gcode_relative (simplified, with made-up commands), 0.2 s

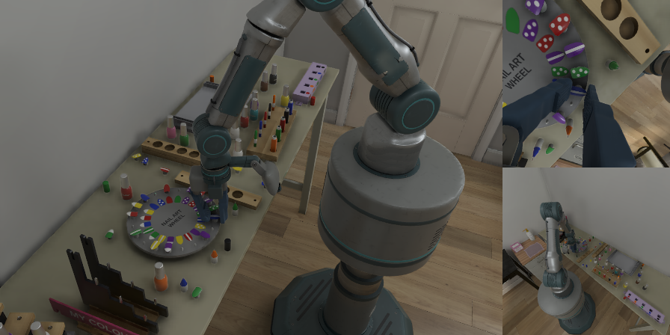R 273 381 847, -7 -5 -100, -79 -61 8, 25. Base. Camera -248 969 1672, 46 -61 -64, -78 -63 5

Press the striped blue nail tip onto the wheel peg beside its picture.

G91 G1 X0.4 Y0.7 Z2.9 A0.0 B-0.1 C0.0 S35.2
